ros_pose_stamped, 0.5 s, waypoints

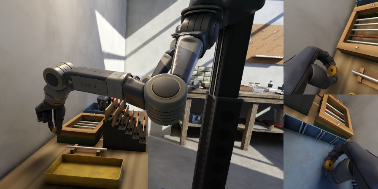R 526 -182 35, -1 0 -100, 28 96 0, 21, tips 15 28 124, 24 64 125, 6 65 125, -11 43 56, -22 42 51. L 557 276 109, -1 1 -100, -80 60 1, 21, tips 15 -29 124, 24 -65 125, 6 -65 125, -10 -43 56, -22 -42 51. Base. Camera 209 765 369, 9 -97 -21, -99 -10 7
right_pose: {position: {x: 0.5265, y: -0.1825, z: 0.0346}, orientation: {x: -0.142, y: -0.990, z: -0.001, w: 0.004}}
right_gripper: {position: 0.0215}
right_thumb: {thumb_x: 0.0154, thumb_y: 0.0284, thumb_z: 0.1241}
right_index: {index_x: 0.0242, index_y: 0.0644, index_z: 0.1255}
right_middle: {middle_x: 0.0065, middle_y: 0.0653, middle_z: 0.1254}
right_ring: {ring_x: -0.0105, ring_y: 0.0426, ring_z: 0.0557}
right_little: {little_x: -0.0222, little_y: 0.0421, little_z: 0.0510}
left_pose: {position: {x: 0.5571, y: 0.2765, z: 0.1093}, orientation: {x: 0.446, y: -0.895, z: -0.005, w: 0.002}}
left_gripper: {position: 0.0214}
left_thumb: {thumb_x: 0.0149, thumb_y: -0.0287, thumb_z: 0.1245}
left_index: {index_x: 0.0244, index_y: -0.0651, index_z: 0.1253}
left_middle: {middle_x: 0.0059, middle_y: -0.0650, middle_z: 0.1254}
left_ring: {ring_x: -0.0102, ring_y: -0.0426, ring_z: 0.0557}
left_little: {little_x: -0.0218, little_y: -0.0420, little_z: 0.0510}
base: {forward: 0.0000, left: 0.0000, turn_left: 0.000}

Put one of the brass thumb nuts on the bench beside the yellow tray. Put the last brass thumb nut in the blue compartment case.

right_pose: {position: {x: 0.5266, y: -0.1813, z: 0.0248}, orientation: {x: -0.140, y: -0.990, z: 0.000, w: 0.002}}
right_gripper: {position: 0.0068}
right_thumb: {thumb_x: 0.0165, thumb_y: 0.0425, thumb_z: 0.1199}
right_index: {index_x: 0.0228, index_y: 0.0568, index_z: 0.1234}
right_middle: {middle_x: 0.0060, middle_y: 0.0585, middle_z: 0.1229}
right_ring: {ring_x: -0.0103, ring_y: 0.0425, ring_z: 0.0556}
right_little: {little_x: -0.0218, little_y: 0.0421, little_z: 0.0512}
left_pose: {position: {x: 0.5662, y: 0.3052, z: 0.0653}, orientation: {x: 0.166, y: -0.986, z: 0.001, w: -0.001}}
left_gripper: {position: 0.0065}
left_thumb: {thumb_x: 0.0149, thumb_y: -0.0417, thumb_z: 0.1205}
left_index: {index_x: 0.0231, index_y: -0.0575, index_z: 0.1233}
left_middle: {middle_x: 0.0058, middle_y: -0.0585, middle_z: 0.1232}
left_ring: {ring_x: -0.0103, ring_y: -0.0429, ring_z: 0.0554}
left_little: {little_x: -0.0211, little_y: -0.0412, little_z: 0.0517}
